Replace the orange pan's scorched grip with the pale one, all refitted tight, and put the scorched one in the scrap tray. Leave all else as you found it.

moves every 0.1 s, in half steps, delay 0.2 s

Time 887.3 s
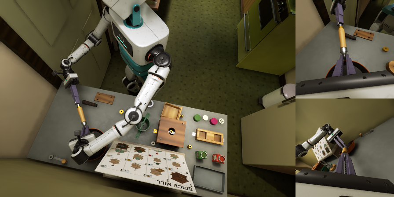C568 R403730330535521409438578494005e413728458 L417742296476574562593499536011e492684300

R500498500525514439500e501500496
R502500502523512442500
R502500502517510457500
R500500500510506474500
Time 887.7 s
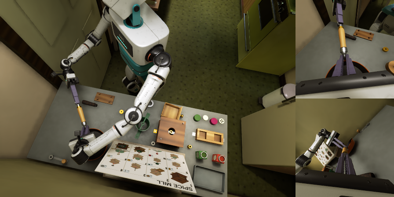C568 R403729330535522409461592507005e413728458 L417742296477574563593498537011e492684300

hold
hold
hold
R500498500504502489500
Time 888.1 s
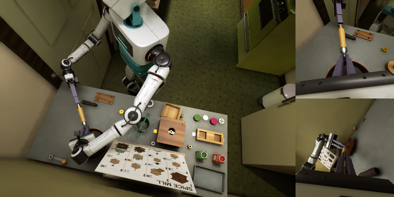C568 R403730330535522409474596513005e413728458 L417742296477574563593498537011e491683300

R500500500507504483500 L498496498499500506500
R500500502510506472500
R502500502513508468500
R502498500508506476500
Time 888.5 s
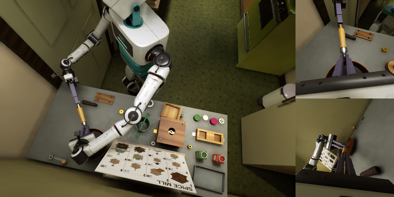C568 R403729330535522409481597516005e413728458 L417742296477574563593498537011e491683300

R500498500504502487500
hold
hold
hold
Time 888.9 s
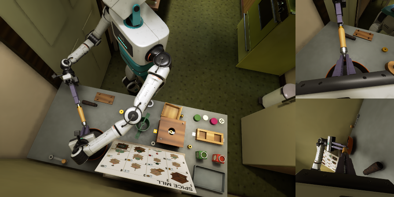C568 R403730330535522409492598520005e413728458 L417742296477574563593497537011e491683300

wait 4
R502498500503502491500 L498496498499500508500
R502498500504502487500
R500498500508506476500 L498496498497500509500
R500500502511508468500
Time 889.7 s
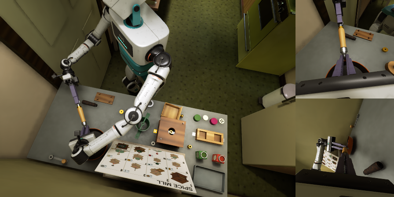C568 R403729330535522409493598521005e413728458 L417742296477574563593498537011e492684300

R500498500510506474500
R500498500
L498496498499502508500
hold
